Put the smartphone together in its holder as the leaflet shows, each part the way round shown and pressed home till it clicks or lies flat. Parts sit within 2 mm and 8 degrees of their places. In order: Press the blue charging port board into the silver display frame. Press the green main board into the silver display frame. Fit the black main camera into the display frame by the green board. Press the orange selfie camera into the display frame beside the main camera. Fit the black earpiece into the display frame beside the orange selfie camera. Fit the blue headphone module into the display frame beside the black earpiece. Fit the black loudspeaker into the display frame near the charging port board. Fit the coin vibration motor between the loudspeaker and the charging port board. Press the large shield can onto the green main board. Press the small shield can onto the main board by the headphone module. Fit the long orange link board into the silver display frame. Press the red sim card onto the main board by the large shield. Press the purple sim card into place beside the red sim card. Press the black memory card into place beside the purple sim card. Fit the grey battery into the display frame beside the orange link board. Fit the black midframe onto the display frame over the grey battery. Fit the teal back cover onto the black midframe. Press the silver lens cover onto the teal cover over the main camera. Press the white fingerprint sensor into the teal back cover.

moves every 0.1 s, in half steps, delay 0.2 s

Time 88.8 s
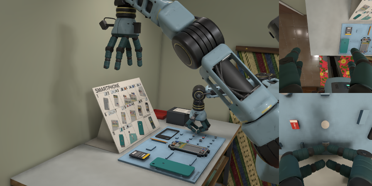C513 R583623594509599515413500549004t519491610i519511611m481507609r481493610e648551559 L489524462500600500549500587112t519566631i519434631m481434631r481566631e534506410

Ri500494496m500497496r500503496
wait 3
R501498498
R501494498
R499488496
R492480483
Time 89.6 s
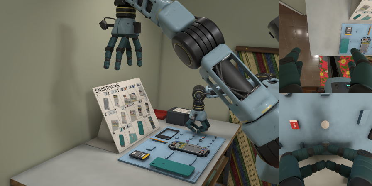C513 R583623594509599515413500549004t519491609i519511610m481507607r481494608e648551559 L489524462500600500549500587112t519566631i519434631m481434631r481566631e534506410

R481474465
R460476435
R442482406
R427490383e445478505
R422496372
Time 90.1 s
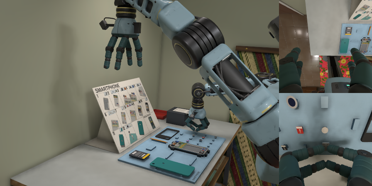C513 R579619587509598515413500549004t519491609i519511610m481507607r481494608e646549559 L489524462500600500549500587112t519566631i519434631m481434631r481566631e534506410

R421500369
R422502372
R431502385
R443502402
R458506428
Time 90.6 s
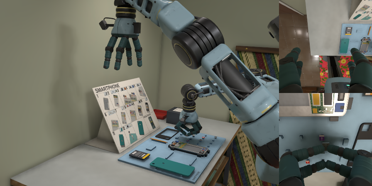C513 R562618562509598516413500549004t519491609i519511610m481507607r481494608e630546559 L489524462500600500549500587112t519566631i519434631m481434631r481566631e534506410

R473510451e459490492
R485510471
hold
hold
R501500498
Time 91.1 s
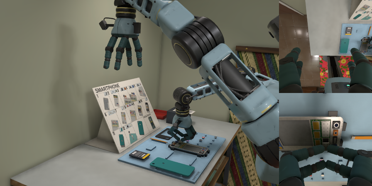C513 R555619550509598515413500549004t519491609i519511610m481507607r481494608e622544558 L489524462500600500549500587112t519566631i519434631m481434631r481566631e534505410

hold
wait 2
R501506498
R501510498
R501514498
R501512498t500503498i500495497m500498499r500502499
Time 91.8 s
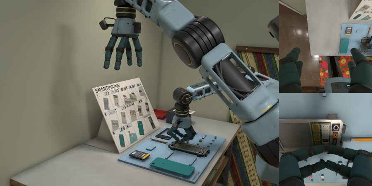C513 R555620550509598515413500549004t519491609i519511610m481507607r481494608e622544558 L489524462500600500549500587112t519566631i519434631m481434631r481566631e534505410

Rt500501500i500498499m500499500r500501500
Rt500499500i500501500m500501500r500499500
Rt500496500i500504500m500503500r500497500
Rt500495500i500505500m500505500r500495500
Ri500503500m500505500r500494500
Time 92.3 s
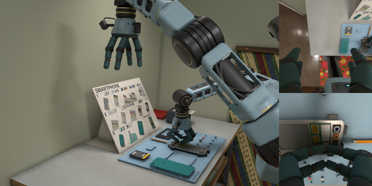C513 R555621550509598515413500549006t519489609i519512610m481508608r481493608e621545558 L489524462500600500549500587112t519566631i519434631m481434631r481566631e534505410

Rm500504501
Rm500503501r500497501
hold
Ri500499499
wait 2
R503498503
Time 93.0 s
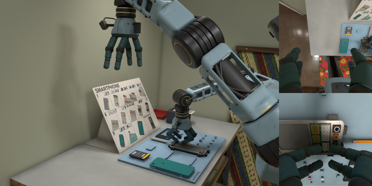C513 R555621550509598515413500549012t519486610i519514609m481514609r481487609e621545558 L489524462500600500549500587112t519566631i519434631m481434631r481566631e534505410

R506496508t500506499i500495500m500495500r500505500
hold
Rt500505500i500495500m500495500r500505500
Rt500505500i500495500m500495500r500505500
Rt500505500i500495500m500495500r500505500
R501502498t500501499i500499499m500499499r500501499
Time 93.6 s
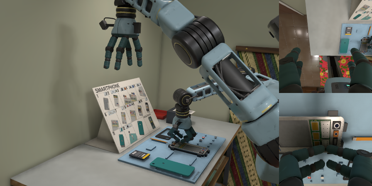C513 R555620551509599515413500549000t519492609i519508609m481508609r481492609e622545558 L489524462500600500549500587112t519566631i519434631m481434631r481566631e534505410

R501506498t500502499i500497498m500497498r500503498
R501512498
R501516498t500502499
R502518499t500503499i500496498m500496498r500504498
R502522499t500505497i500492496m500493495r500508495
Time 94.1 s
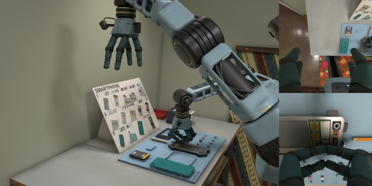C513 R555621551509599515413500549000t519494608i519507608m481506609r481494609e622545558 L489524461500600500549500587112t519566631i519434631m481434631r481566631e534505410

Rt500506496i500491494m500490493r500510493
R501518498t500505497m500491493
hold
Ri500492496
hold
hold
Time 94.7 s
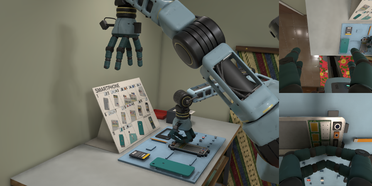C513 R555622551508599514413500549000t519495606i519506606m481506608r481495609e622546558 L490524461500600500549500587112t519566631i519434631m481434631r481566631e533506410

R502496499
R501480498502502499500
R496474499502512499500t500502500i500495498m500495496r500505496
R492474500502526499500t500497501i500501500m500501499r500498499
R482484503501552498500t500493501i500506501m500506500r500494500
R471494506500576500500r500494500
R459500507500594500500m500504501
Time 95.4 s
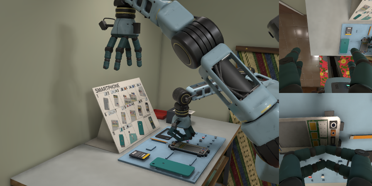C513 R554618551510599514417500556000t519493608i519507608m481507608r481493609e621545558 L489524462500600500549500587112t519566631i519434631m481434631r481566631e534505410

R455502506500604500500e441498481
R451502505502606501500
R449500502502608501500m500501500
R447500504502606501500
R447500504501604502500
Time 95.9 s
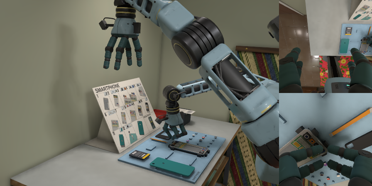C513 R546618553517598504472501596008t519488609i519512609m481511609r481488609e609545554 L489524462500600500549500587112t519566631i519434631m481434631r481566631e534506411

R451500503501592502500
R458502501501576502500
R468504501502556501500
R479506500502538501500
hold
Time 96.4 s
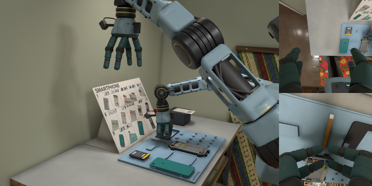C513 R535618554516598493538500593008t519488609i519512609m481512609r481488609e601548550 L489524462500600500549500587112t519566631i519434631m481434631r481566631e534506411

R496502499
hold
hold
R502510499
R502518499
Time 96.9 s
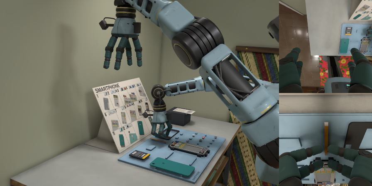C513 R533618554515599492549500587008t519488609i519512609m481512609r481488609e600548550 L489524462500600500549500587112t519566631i519434631m481434631r481566631e534506411

R504524499
R502522501
R502518501
R502512499
R502508499
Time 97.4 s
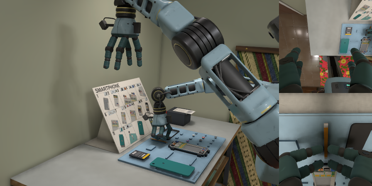C513 R534622554515598492549500587008t519488609i519512609m481512609r481488609e599550550 L489524462500600500549500587112t519566631i519434631m481434631r481566631e534506411

hold
hold
Rt500505500i500495500m500495500r500505500
R501500498
Rt500505500i500495500m500495500r500505500
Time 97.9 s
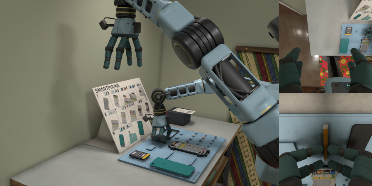C513 R534623554515599492549500587006t519489609i519511609m481511609r481489609e599550550 L489524462500600500549500587112t519566631i519434631m481434631r481566631e534506411

Rt500504500i500495500m500495500r500505500
Rt500501499i500498499m500498499r500502499
Rt500502498i500496497m500496497r500503497
Rr500503497
Rt500503498i500495496r500504497
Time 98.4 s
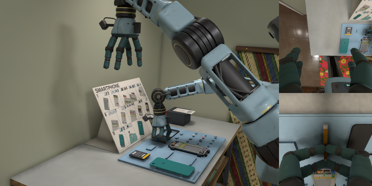C513 R534623554515599492549500587000t519493609i519507609m481507609r481494609e599550550 L489524461500600500549500587112t519566631i519434631m481434631r481566631e534506411

Ri500495497
hold
hold
hold
R502498499
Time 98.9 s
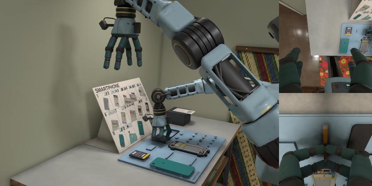C513 R534623554515599492549500587000t519493609i519507609m481506609r481494608e599550550 L489524462500600500549500587112t519566631i519434631m481434631r481566631e534506411

R502494499
R505488497
R517480490
R538474482
R577476470e574468534
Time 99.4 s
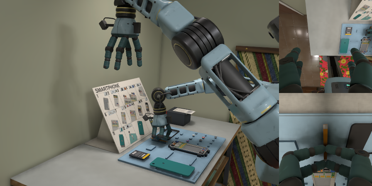C513 R534621554515599492549500587000t519493609i519507609m481506609r481494608e600549550 L489524462500600500549500587112t519566631i519434631m481434631r481566631e534506411

R612484459e605468540
R638492448
R646498442
R632500446
R613502453
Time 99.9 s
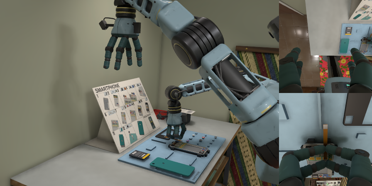C513 R555618546514599493549499587000t519493609i519507610m481506609r481494608e621544558 L489524462500600500549500587112t519566631i519434631m481434631r481566631e534506411

R583504465
R557508475
R532508484
R515506492
hold
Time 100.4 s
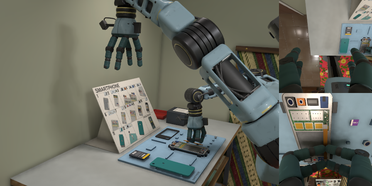C513 R572618539514599492549500587000t519493609i519507610m481506609r481494608e637547560 L489524462500600500549500587112t519566631i519434631m481434631r481566631e534506411

hold
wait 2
R502506499
R502510501
R502512501t500503499i500495496
R502512501
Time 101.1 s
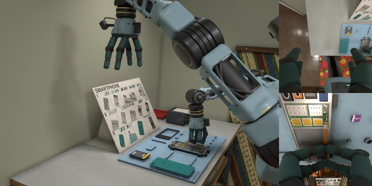C513 R573619539515599492549500587000t519493609i519507610m481506609r481494608e637547560 L489524462500600500549500587112t519566631i519434631m481434631r481566631e534506411

hold
R501506498
R501508498
R501514498
R501518498
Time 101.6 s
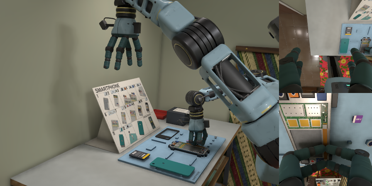C513 R573621539515599492549500587000t519493610i519507609m481506609r481494608e637548560 L489524462500600500549500587112t519566631i519434631m481434631r481566631e534506411

R501520498
R501520498
R501520498
hold
R502518501
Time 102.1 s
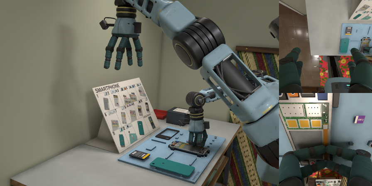C513 R573622539514599493549500587000t519494608i519508608m481506609r481494608e636548560 L490524461500600500549500587112t519566631i519434631m481434631r481566631e534506411

hold
hold
R502508501t500504498i500492497m500494496r500506496
R502500501t500506497i500489495m500491494r500508494
R502496501r500508494
R502494501t500505497i500492495m500494495r500506495
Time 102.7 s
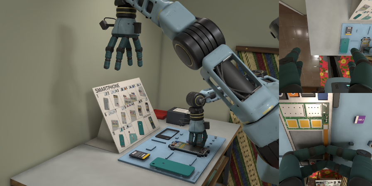C513 R573622539514599493549500587000t519494608i519508607m481506609r481494608e637548560 L489524461500600500549500587112t519566631i519434631m481434631r481566631e534506411

Rt500502499i500498498m500498499r500502499
R501496498t500499499i500502499m500502500r500499500
Rt500497499i500504499m500504500r500497500
Ri500503499r500496499
Ri500502500m500503500r500497500
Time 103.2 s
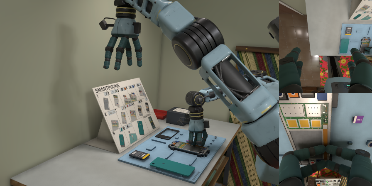C513 R573621539515599492549500587000t519493608i519508608m481507609r481493609e637548560 L489524462500600500549500587112t519566631i519434631m481434631r481566631e534506411

R501500498t500498501i500501501r500497501
R501492496
R502484499t500496501i500504501m500504500r500495501
R509482511t500496500m500504500e509492498
R519486528t500497500r500497500e523494498
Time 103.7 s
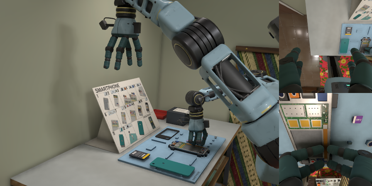C513 R573620539515599492549500587006t519489609i519511609m481511609r481489609e637548560 L489524462500600500549500587112t519566631i519434631m481434631r481566631e534506411

R533492559
R548496587
R559500606
R566502610
R560502602
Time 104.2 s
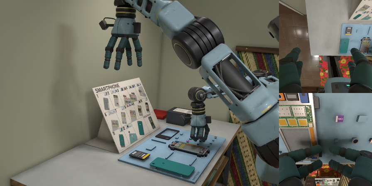C513 R578618550515599492549500587013t519486609i519514609m481514609r481486609e647549559 L489524461500600500549500587112t519566631i519434631m481434631r481566631e534506410

R552502588
R538504563
R525506543
R515506521
hold
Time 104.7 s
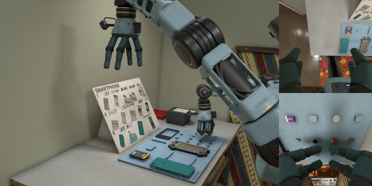C513 R589618569515599491549501587013t519486609i519515609m481514609r481486609e655552557 L489524462500600500549500587112t519566631i519434631m481434631r481566631e534506410

hold
hold
hold
R500510500500502500500
R500518500
R500524500
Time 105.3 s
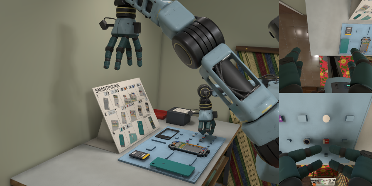C513 R590619571515599492549500587013t519486609i519515609m481514609r481486609e655552557 L489524462500600500549500587112t519566631i519434631m481434631r481566631e534506410

R498524499500502500500
R501518498
R501512498
R501506498
hold
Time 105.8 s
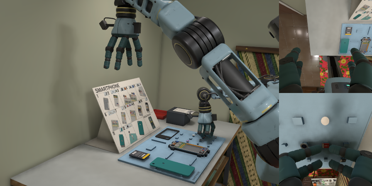C513 R590623571515598491550500587013t519486609i519515609m481514609r481486609e654553557 L489524462500600500549500587112t519566631i519434631m481434631r481566631e534506410

hold
Rt500505500i500495500m500495500r500505500
hold
Rt500505500i500495500m500495500r500505500
Rt500505500i500495500m500495500r500505500
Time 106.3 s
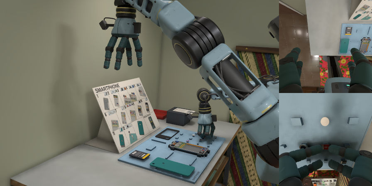C513 R590623571515598491550500587008t519488609i519512609m481512609r481488609e654553557 L489524462500600500549500587112t519566631i519434631m481434631r481566631e534506410

Rt500500499i500500499m500495500r500505500
Rt500501499i500499499m500497500r500503500
Rt500502498i500496497m500499498r500501498
hold
hold
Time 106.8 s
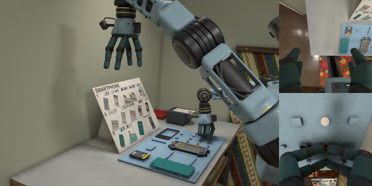C513 R590623571515598491550500587005t519490609i519511610m481507609r481493609e654553557 L489524462500600500549500587112t519566631i519434631m481434631r481566631e534506410

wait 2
R501498498
R501494498
R499488496
R490480485
R476474468
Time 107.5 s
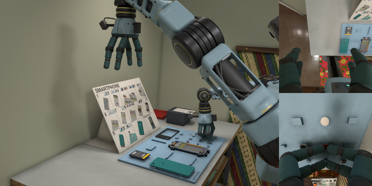C513 R590622571515598491550500587005t519490609i519511610m481507608r481493608e654553557 L489524462500600500549500587112t519566631i519434631m481434631r481566631e534506410

R452476443e460478507
R430482418
R413490398
R405496388
R402498385
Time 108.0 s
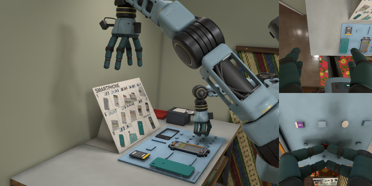C513 R580618559515598492550499587005t519490609i519511610m481507608r481493608e646549559 L489524462500600500549500587112t519566631i519434631m481434631r481566631e534506411

R405500388498498501500e391472496
R415500399
R429502413
R450508436
R467512455499500502500
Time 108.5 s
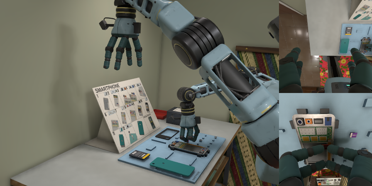C513 R561618538516598492549499587005t519490609i519511610m481507608r481493608e624544558 L489524462500600500549500587112t519566631i519434631m481434631r481566631e534506411

R482510476
hold
R497504495
hold
hold
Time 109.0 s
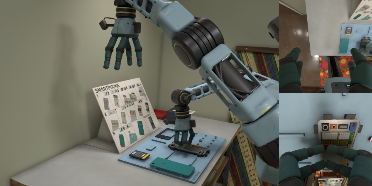C513 R556619533515598492549500587005t519490609i519511610m481507608r481493608e619544557 L489524462500600500549500587112t519566631i519434631m481434631r481566631e534506411

hold
R502508501
R501512502
R501516502
R500514500t500502499i500497498
Rt500501500i500499500
R501504498t500499500i500501500m500501500r500499500
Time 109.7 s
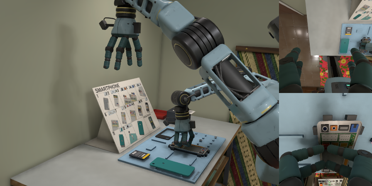C513 R556621533515598491549500587005t519490609i519511610m481507608r481493608e618545557 L489524462500600500549500587112t519566631i519434631m481434631r481566631e534506411

Rt500496500i500504500m500504500r500496500
hold
hold
Ri500503501
hold
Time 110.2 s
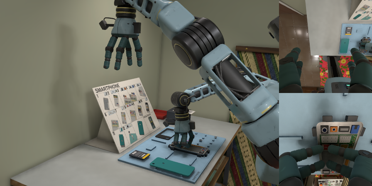C513 R556622533515598492549500587011t519487609i519513609m481510608r481489608e618545557 L489524462500600500549500587112t519566631i519434631m481434631r481566631e534506411

hold
Ri500502501
Ri500503501
hold
Ri500502502
Rt500499500i500502502
hold
R505500497
R507496496
R510494495t500505500i500495500m500496501r500504501
hold
Rt500505500i500494499m500496501r500504501
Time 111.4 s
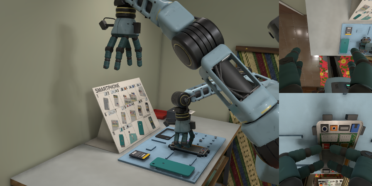C513 R557621533515598492549500587013t519487609i519516610m481510608r481490608e619545557 L489524462500600500549500587112t519566631i519434631m481434631r481566631e534506411

Rt500505500i500494500m500496501r500505501
Rt500505500i500495500
Rt500504500i500495500m500497500r500503500
R502502499t500501499i500498498m500497498r500503497
R502506499t500502498i500497497m500495496r500505496
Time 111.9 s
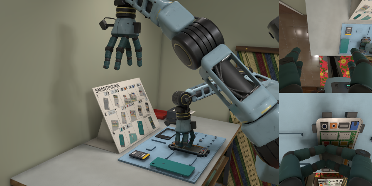C513 R557621533515598491549500587000t519494610i519507610m481507610r481494611e619545557 L489524462500600500549500587112t519566631i519434631m481434631r481566631e534506411

R502510499i500497497m500495497
R501514498i500497498r500504497
R501512498m500496497
Rt500503498i500494497m500493495r500507495
R501510498t500505497i500491494m500489492r500511492
Ri500491494m500489492
